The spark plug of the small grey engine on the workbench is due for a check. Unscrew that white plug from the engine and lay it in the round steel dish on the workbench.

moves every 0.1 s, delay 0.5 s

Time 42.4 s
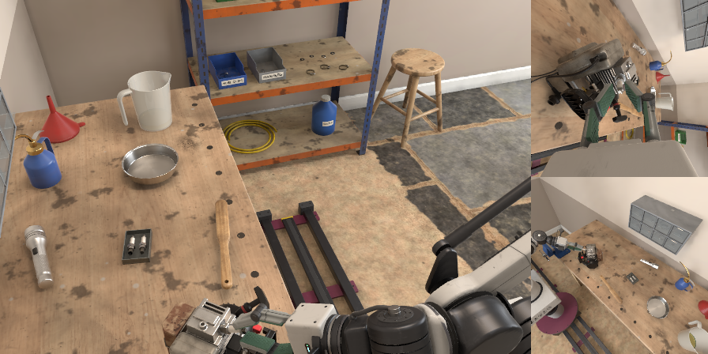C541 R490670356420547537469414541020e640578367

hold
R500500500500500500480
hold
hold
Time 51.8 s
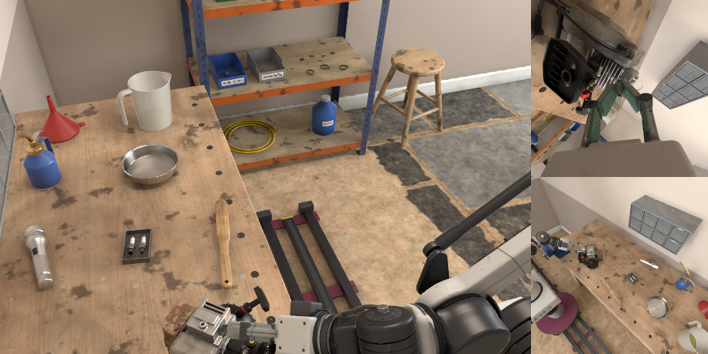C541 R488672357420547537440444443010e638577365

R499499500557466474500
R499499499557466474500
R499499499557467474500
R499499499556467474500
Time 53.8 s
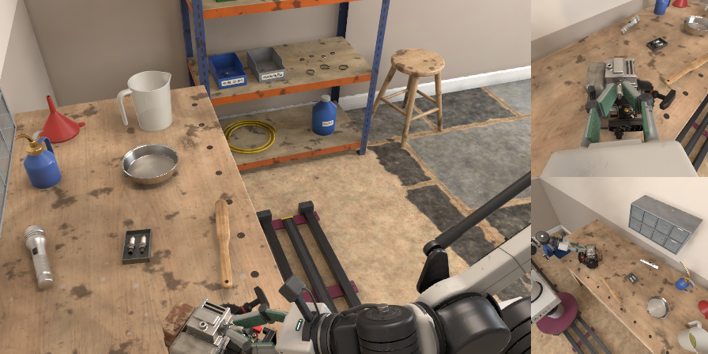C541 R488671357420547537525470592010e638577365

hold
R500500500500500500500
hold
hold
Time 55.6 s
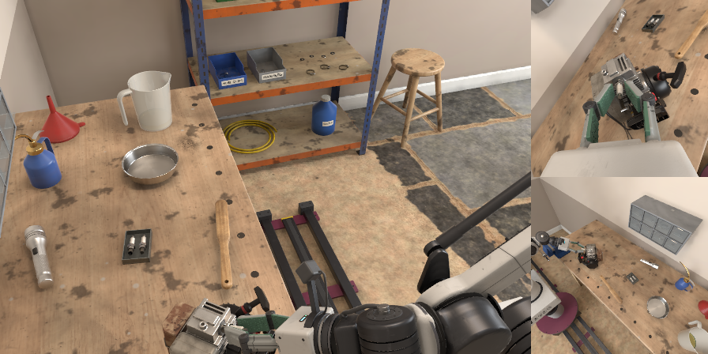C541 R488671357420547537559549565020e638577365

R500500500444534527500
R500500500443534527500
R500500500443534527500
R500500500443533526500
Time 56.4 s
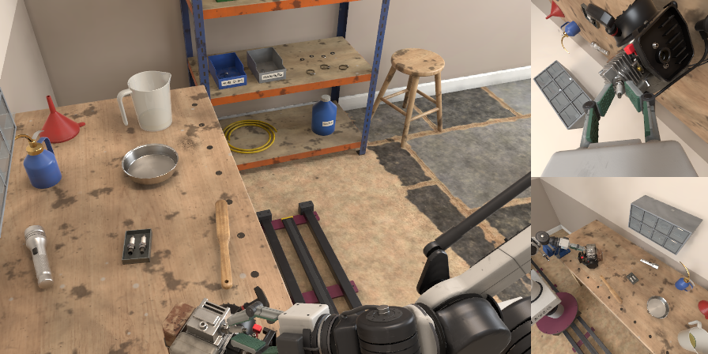C541 R488671357420547538506569427020e638577365

R500500500443533526500
R500500500443533527500
R500500500443533527500
R500500500443534527500
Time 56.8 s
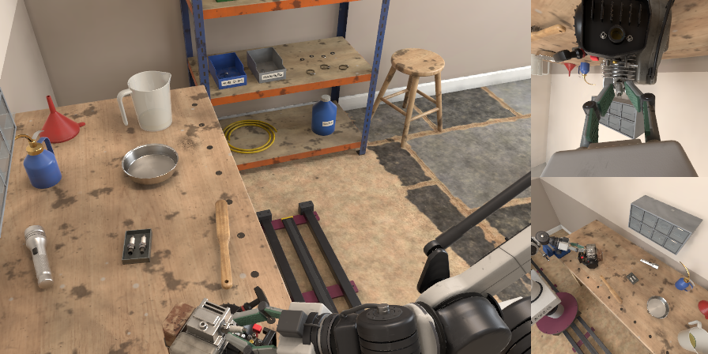C541 R488671357420547538460505408020e638577365

R500500500443533526500
R500500500444533526500
R500500500447532525500
R500500500462523518500
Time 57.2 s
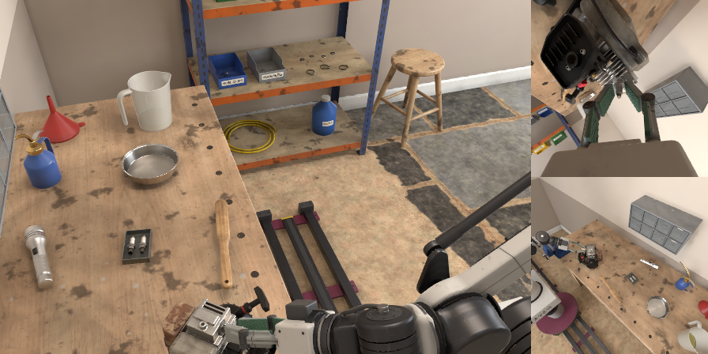C541 R488671357420547537440438450020e638577365

hold
hold
hold
hold
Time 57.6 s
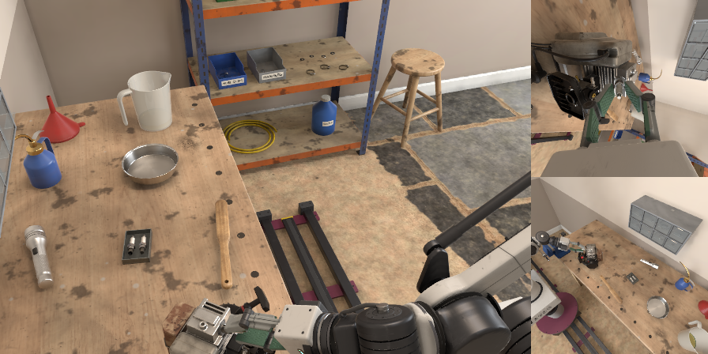C541 R488671357420548537458412523020e638577365

R500500500500500500480
hold
hold
hold
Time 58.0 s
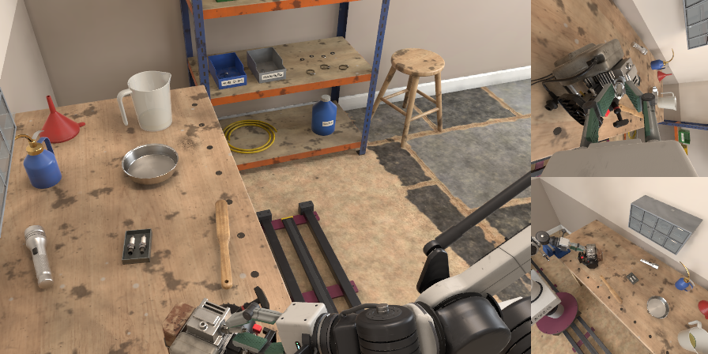C541 R488671357420548537469415542020e638577365

hold
hold
R500500500503498499500
R500500500518489492500
R500500500536479483500
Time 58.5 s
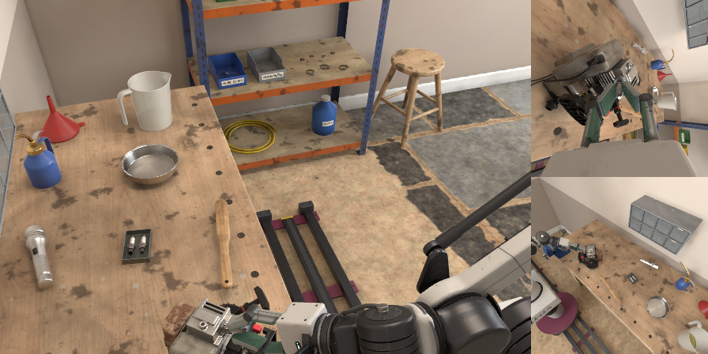C541 R488671357420548537469415542010e638577365

R500500500550471477500
R500500500555467474500
R500499500556466473500
R500499500557466473500
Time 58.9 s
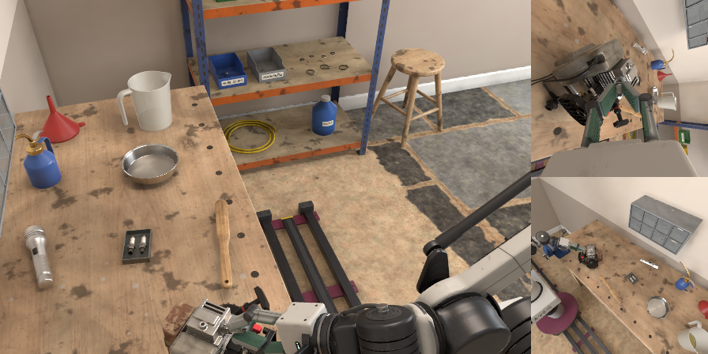C541 R488671357420547537468414541010e638577365

R500499500557467474500
R500499500557467474500
R500499500556467474500
R500499500556466473500
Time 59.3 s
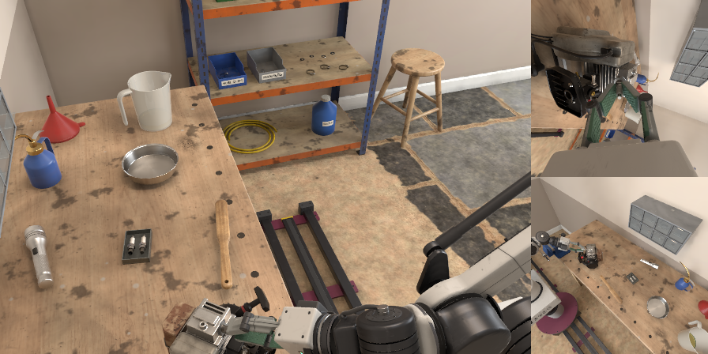C541 R488672357420547537443421477010e638577365

R500499500556466473500
R500499500557466474500
R500499500557466474500
R500499500557466474500
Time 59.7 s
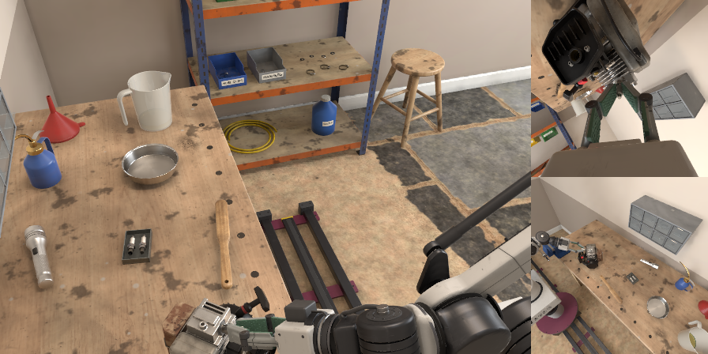C541 R488672357420547538447477418010e638577365

R500499499557467474500
R500499499557467474500
R500499499556466474500
R500499499556466473500
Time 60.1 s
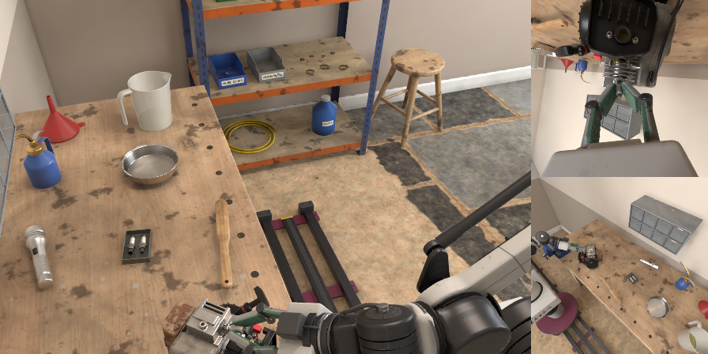C541 R488672357420548537487547413010e638577365

R500499499556466473500
R500499499557466474500
R501499499557466474500
R501499499557466474500
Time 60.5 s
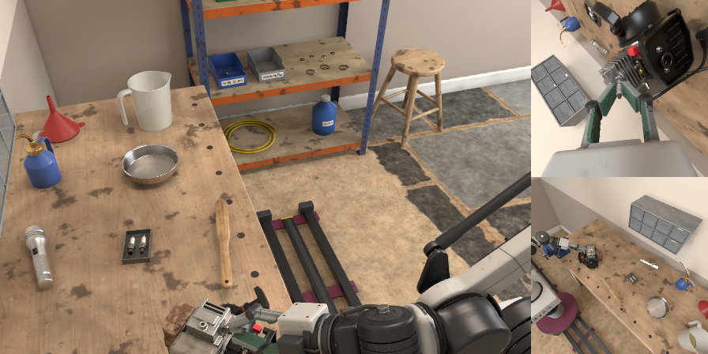C541 R488671357420547538535587465010e638577365

R501499499556466474500
R501499499556466474500
R501499499556466474500
R502499499557466474500
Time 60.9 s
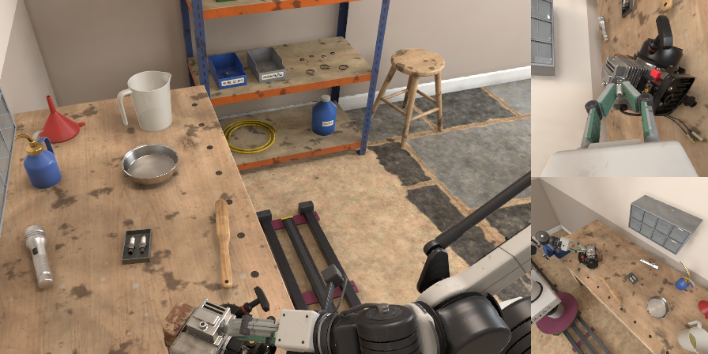C541 R488671357420548537560569540010e638577365

R502499499557466474500
R502499499554468475500
R502499499538478482500
R502499499520488490500
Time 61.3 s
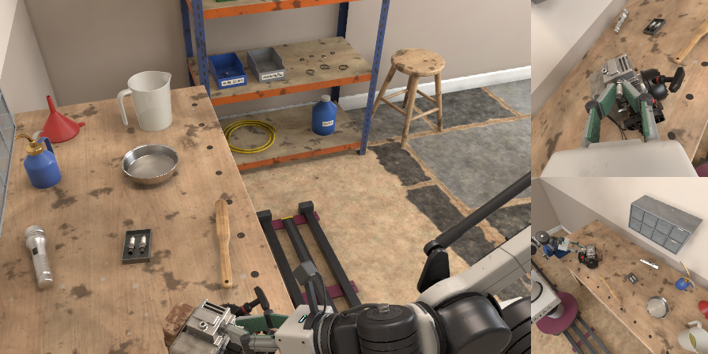C541 R488671357420548537545507589010e639577365

hold
hold
hold
hold
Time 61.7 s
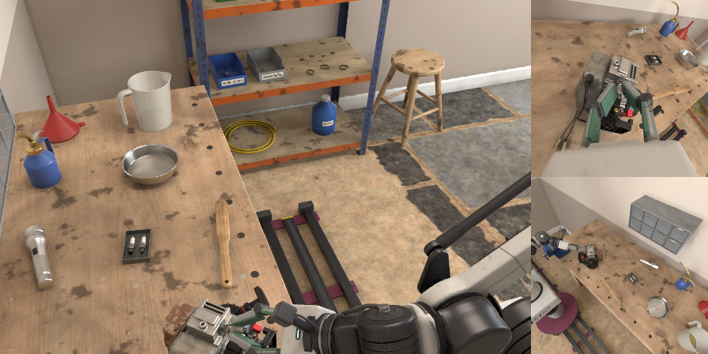C541 R488671357420547537502441580010e638577366

R500500500500500500500
hold
hold
hold
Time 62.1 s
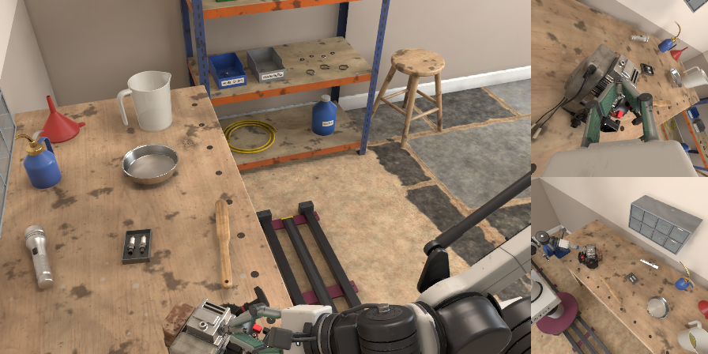C541 R488671357420548537494432573010e639577366

R501499499482510509514
R501499499465521517510
R501499499451529523500
R500500500447532525500
R499501501445533526500
R500501501444533526500
R499501500443533527500
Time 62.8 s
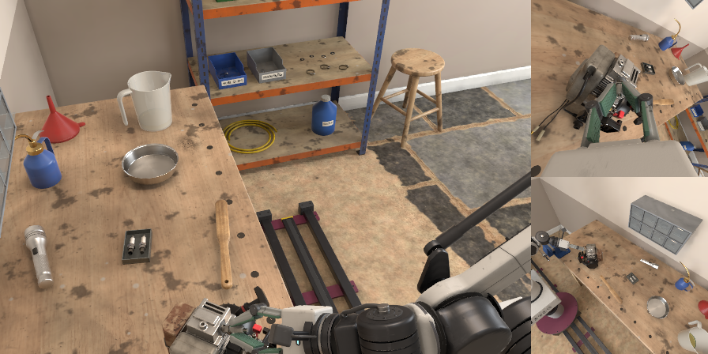C541 R488671357420547537506445583020e639577366

R500500500443534527500
R500500500443534527500
R500500500443534526500
R500500500444533526500
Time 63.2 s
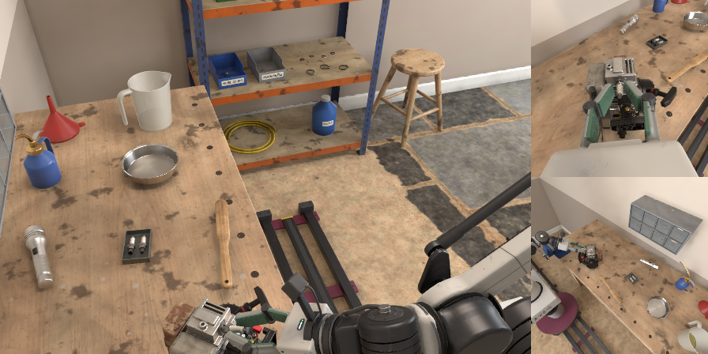C541 R488671357420547537547511587020e638577366

R500500500444533526500
R500500500444534526500
R500500500443534527500
R500500500443534527500
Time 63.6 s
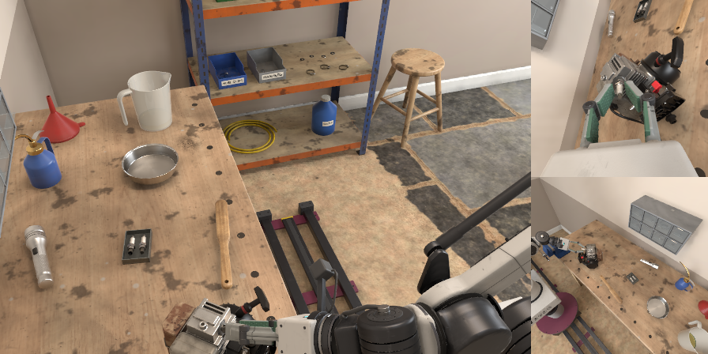C541 R488671357420547537559572535020e638577365

R500500500443533527500
R500500500444533526500
R500500500444533526500
R500500500444534526500
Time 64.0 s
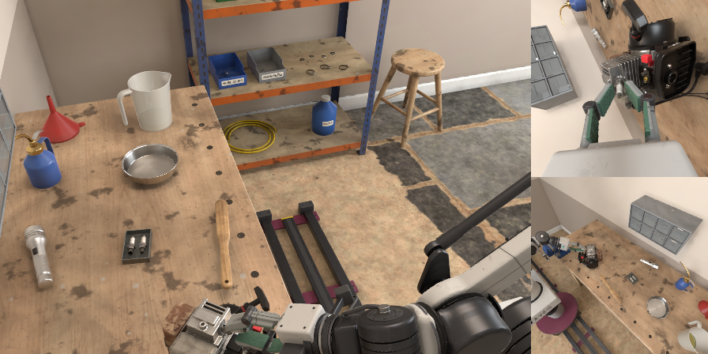C541 R488671357420547538532586461020e638577366

R500500500443534527500
R500500500443534527500
R500500500443533527500
R500500500444533527500
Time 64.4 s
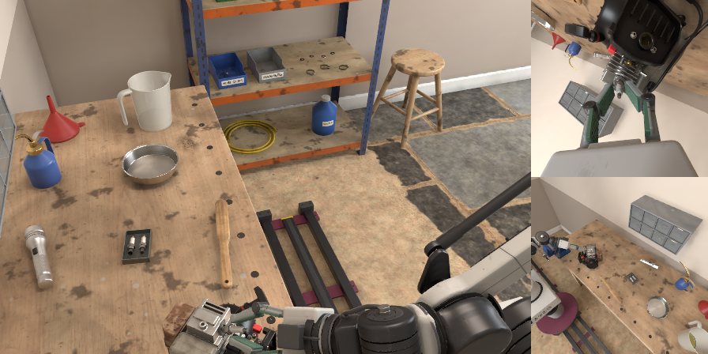C541 R488671357420547537484544411020e638577365

R500500500444533527500
R500500500444533526500
R500500500443533526500
R500500500443534527500
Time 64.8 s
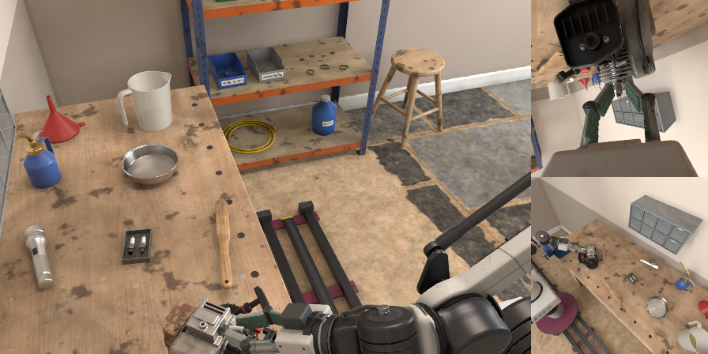C541 R488671357420547538446472421020e638577365

R500500500444533526500
R500500500459525520500
R500500500477514511500
R500500500492505504500
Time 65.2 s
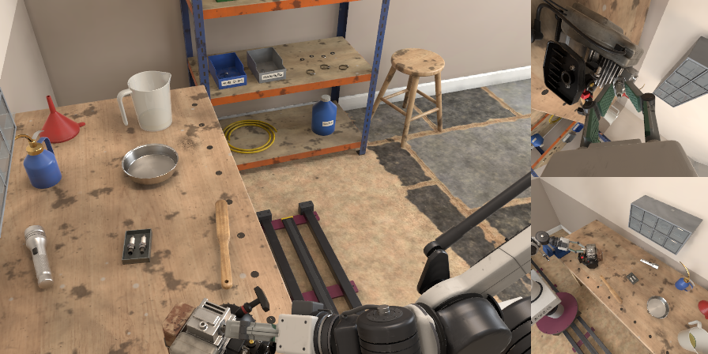C541 R488671357420548537443420481020e638577365

hold
hold
hold
R500500500500500500480
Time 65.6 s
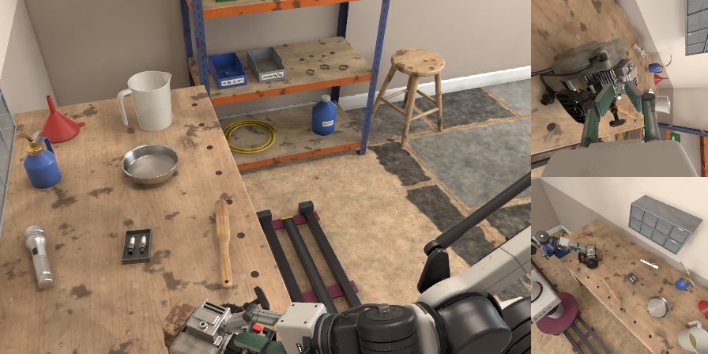C541 R488671357420547537468414541020e638577365

hold
hold
hold
hold
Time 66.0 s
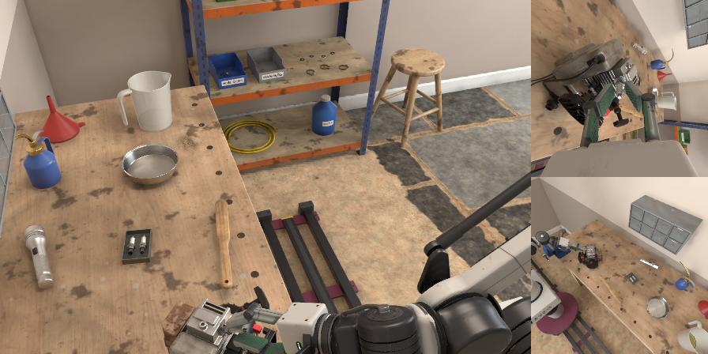C541 R488671357420547537469415542020e638577365

hold
R500500500507496497500
R500500500524486489500
R500500500541476481500
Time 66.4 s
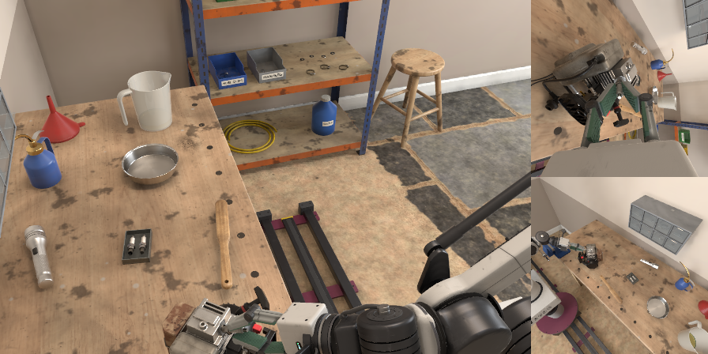C541 R488671357420547537469415543010e638577365

R500500500552469475500
R500499500555467474500
R500499500556466473500
R500499500556466474500
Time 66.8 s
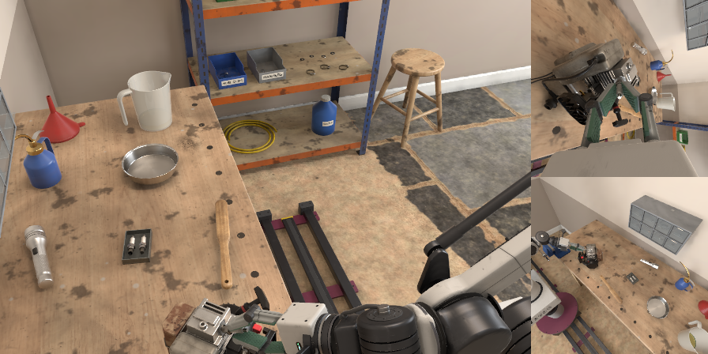C541 R488671357420547537464413533010e638577365

R500499500557466474500
R500499500557467474500
R500499500557467474500
R500499500557467474500
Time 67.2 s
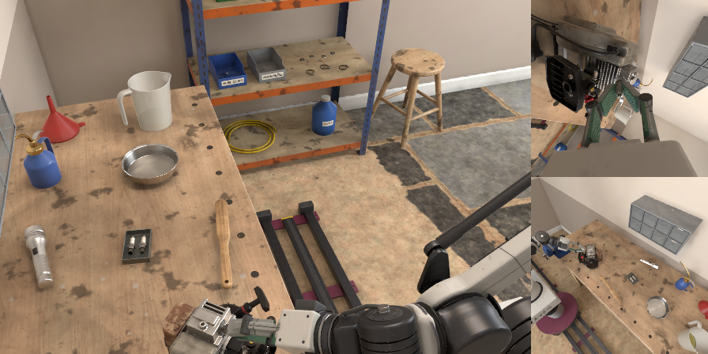C541 R488671357420548537440429463010e638577366

R500499500557466473500
R500499500557466473500
R500499500556466473500
R500499500556467474500
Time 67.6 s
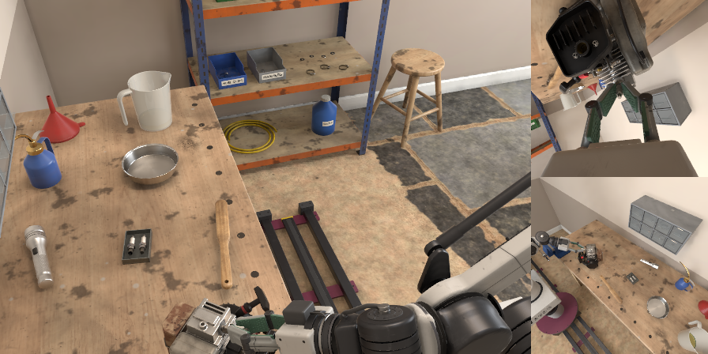C541 R488671357420547537453491412010e638577366

R500499500556467474500
R500499499557466474500
R500499499557466474500
R500499499557466474500
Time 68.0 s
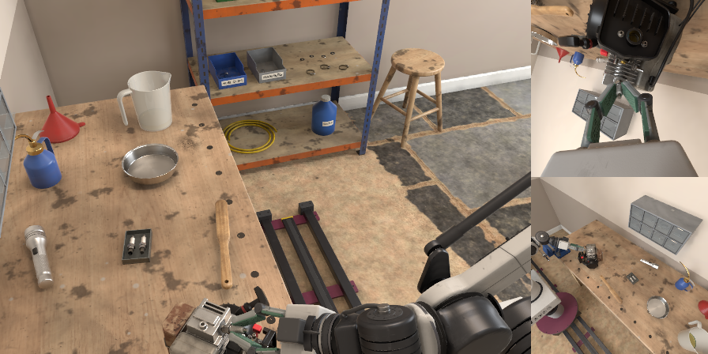C541 R488671357420548537498559419010e639577366

R500499499557466474500
R500499499556466474500
R501499499556466474500
R501499499556466474500
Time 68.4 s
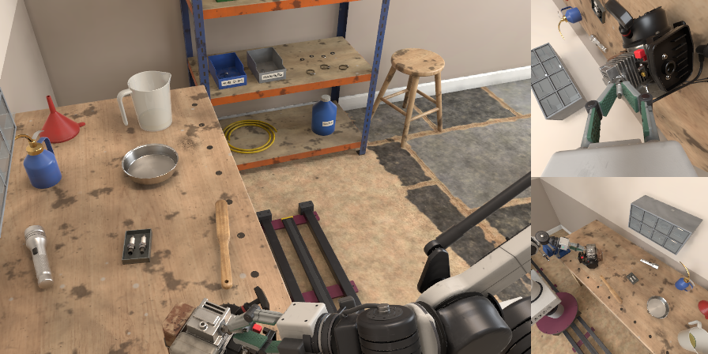C541 R488671357420548537543588479010e639577366

R501499499557466474500
R501499499557466474500
R501499499557466474500
R501499499556466474500
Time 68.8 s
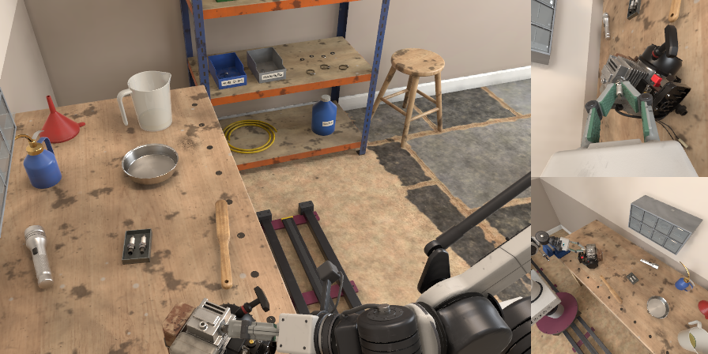C541 R488671357420548537560560553010e639577366

R501499499556467473500
R501499499550471477500
R501499499533481485500
hold
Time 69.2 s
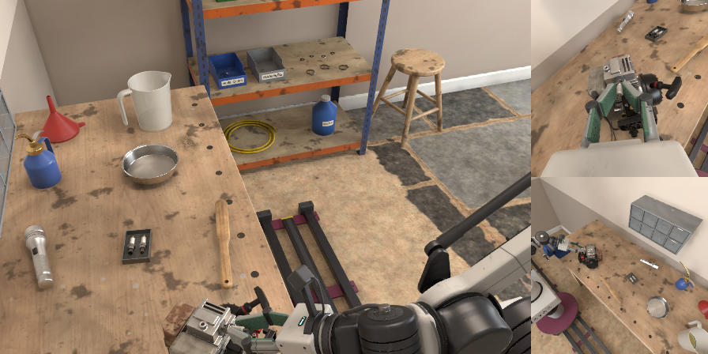C541 R488671357420547537538492592010e639577366

R501499499504497498500
hold
hold
R501499499481511509514
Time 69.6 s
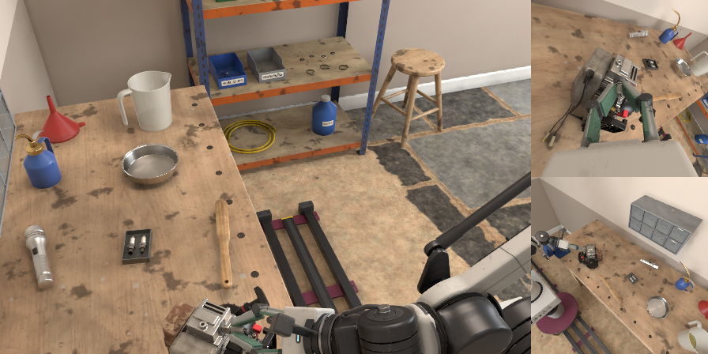C541 R488671357420547538498435576010e638577366

R501499499463522518510
R501500500448531524500
R500501501444533526500
R499501501443533527500
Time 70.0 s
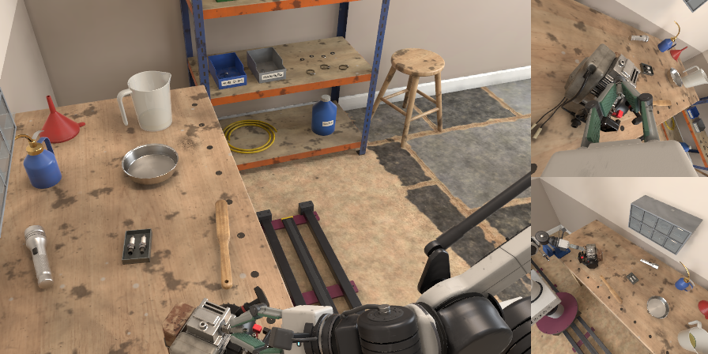C541 R488671357420547537494432574010e639577366

R499500500444533527500
R499500500444534527500
R500500500444534526500
R500500500443534526500
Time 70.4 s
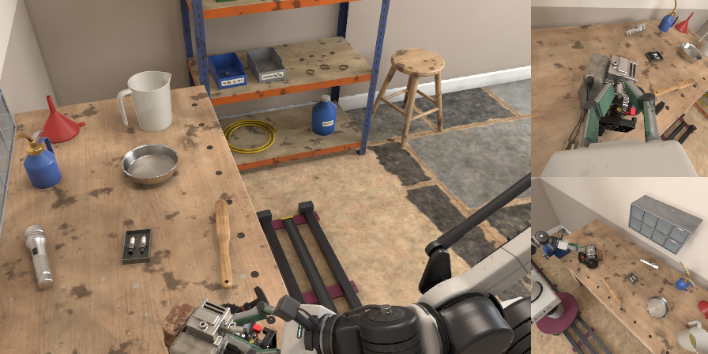C541 R489671357420548537530478593020e639577366

R500500500443533527500
R500500500443533527500
R500500500444533527500
R500500500444534526500
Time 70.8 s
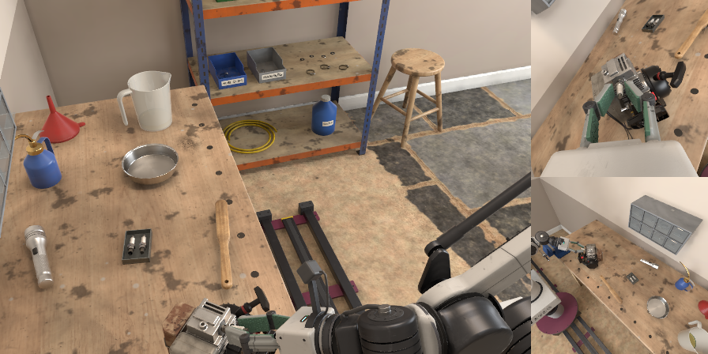C541 R488671357420547538559548565020e638577366

R500500500443534526500
R500500500443534526500
R500500500443533527500
R500500500444533527500
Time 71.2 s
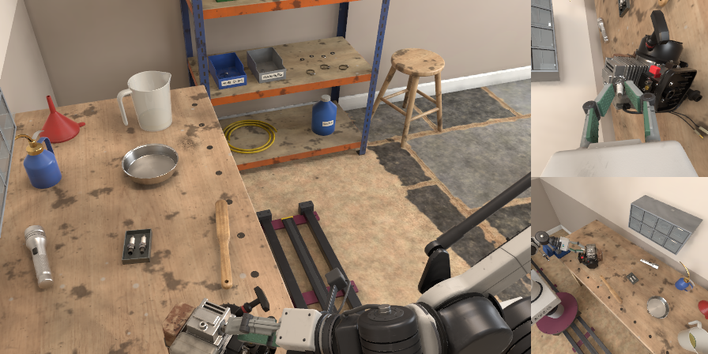C541 R488671357420547537549587494020e639577366

R500500500444533527500
R500500500444534526500
R500500500443534526500
R500500500443533526500
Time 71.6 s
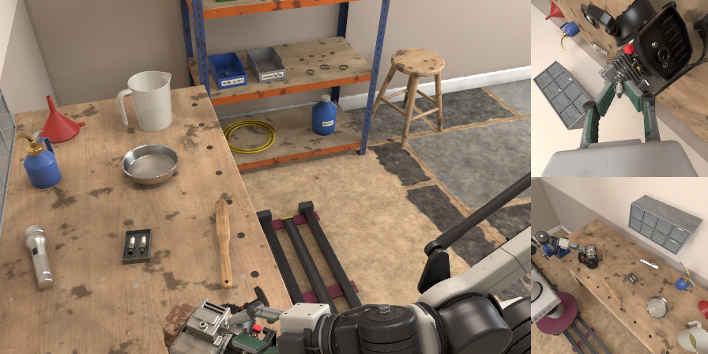C541 R488671357420547537507568427020e639577366

R500500500443533527500
R500500500444533527500
R500500500444534527500
R500500500444534527500
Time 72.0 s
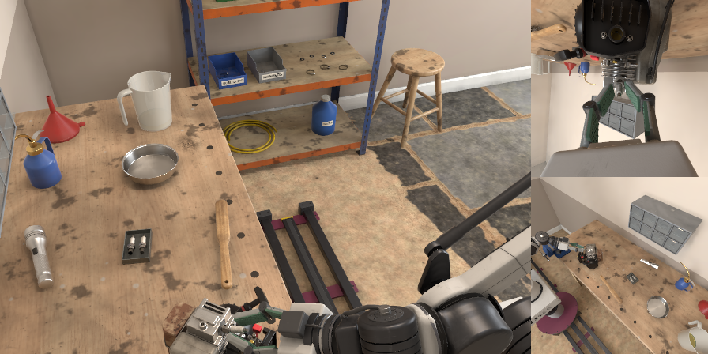C541 R488671357420547538460505409020e638577366

R500500500443534527500
R500500500443533527500
R500500500446531525500
R500500500462522518500
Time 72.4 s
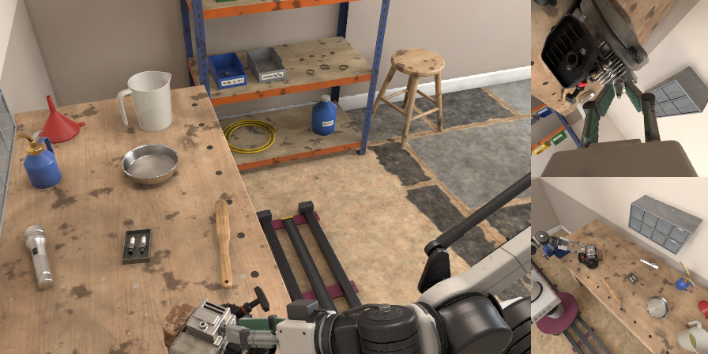C541 R488671357420547537440438449020e638577366

R500500500480512509500
hold
hold
hold
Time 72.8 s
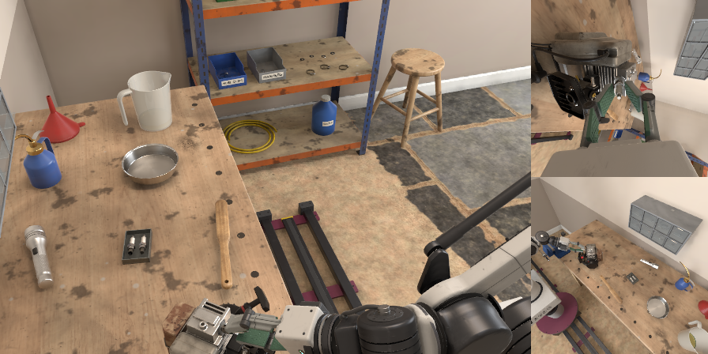C541 R488671357420547537459412523020e639577366

R500500500500500500480
hold
hold
hold
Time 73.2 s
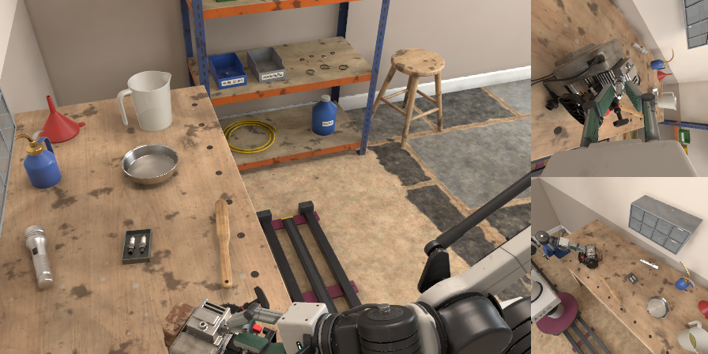C541 R488671357420548537469415543020e639577366

hold
hold
R500500500503498499500
R500500500519489492500
R500500500536478483500
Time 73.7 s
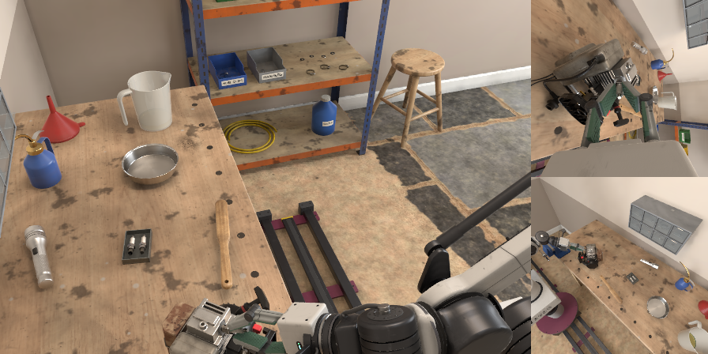C541 R488671357420548537469415543010e639577366

R500500500550470477500
R500499500555467474500
R500499500556467474500
R500499500556467473500
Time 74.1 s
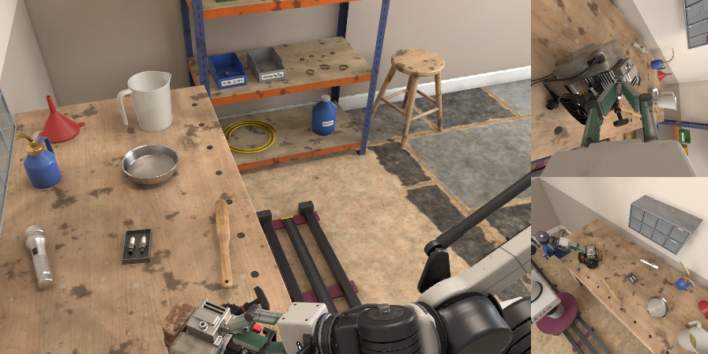C541 R488671357420548537468414541010e639577366

R500499500557467474500
R500499500557466474500
R500499500557466474500
R500499500557466473500
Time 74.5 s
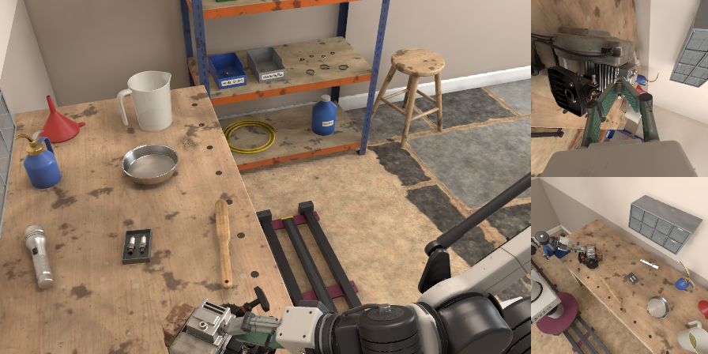C541 R489671357420548537443421477010e639577366

R500499500557467474500
R500499500556467474500
R500499500556467474500
R500499500556466473500
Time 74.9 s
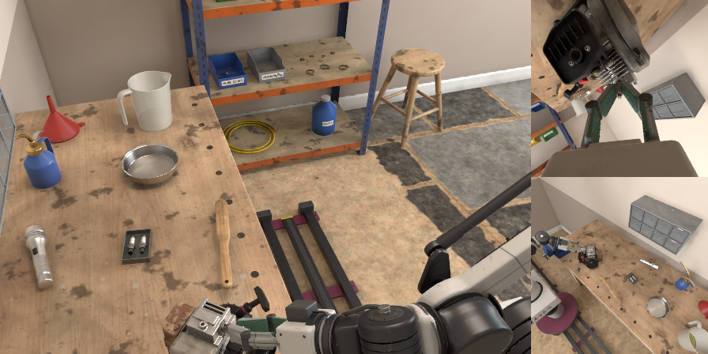C541 R489671357420547537448477418010e639577366

R499499500557466473500
R499499500557466474500
R500499499557466474500
R500499499557466474500
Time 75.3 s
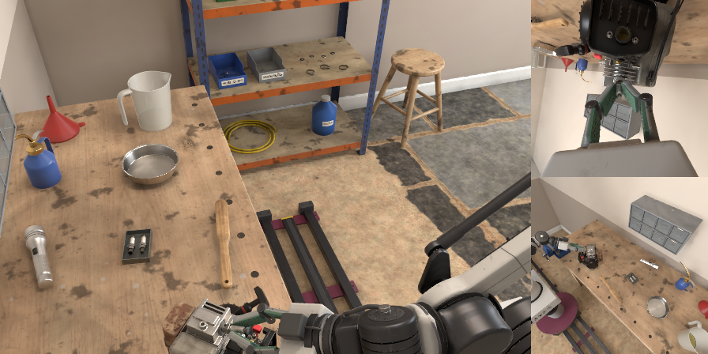C541 R489671357420547537487547413010e639577366

R500499499557466474500
R500499499556466474500
R500499499556466474500
R501499499556466474500
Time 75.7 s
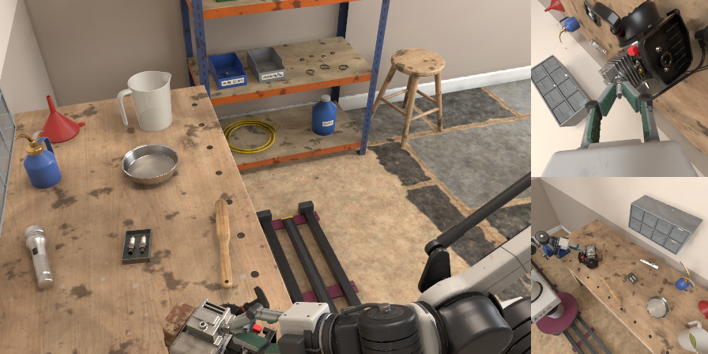C541 R489671357420548537535587465010e639577366

R501499499557466474500
R501499499557466474500
R501499499557466474500
R501499499556466474500
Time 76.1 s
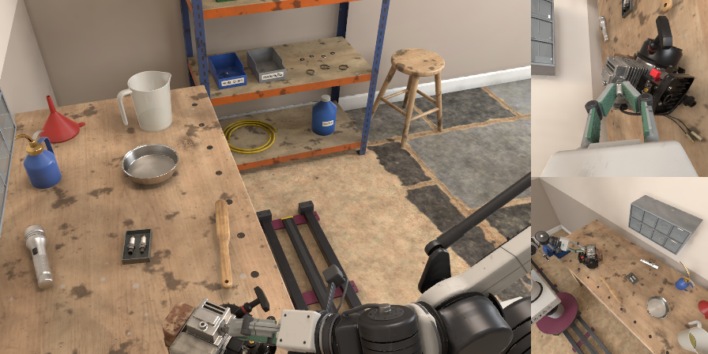C541 R489671357420548537560569540010e639577366

R502499499556466474500
R502499499553468475500
R502499499538477482500
R501499499521488491500
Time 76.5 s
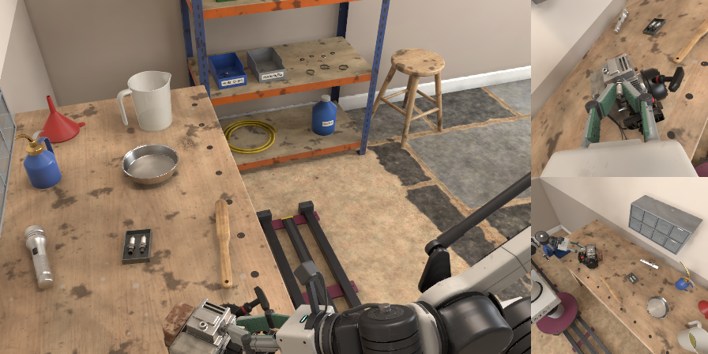C541 R489671357420548537545506589010e639577366

hold
hold
hold
R501499499481511509514
